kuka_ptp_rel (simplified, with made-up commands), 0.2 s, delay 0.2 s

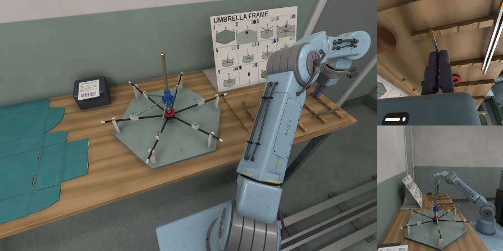R joints 35 52 -49 63 9 95 162, 401 -531 799, 0 0 -100, -100 -1 0, 3. Torso joints 282. Base. Camera 14 159 1267, 63 -22 -75, -33 -95 0

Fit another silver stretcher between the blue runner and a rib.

PTP_REL {A1 -5.21, A2 -3.78, A3 0.44, A4 5.94, A5 -1.37, A6 -0.81, A7 -2.03}
GRIP(0.0)
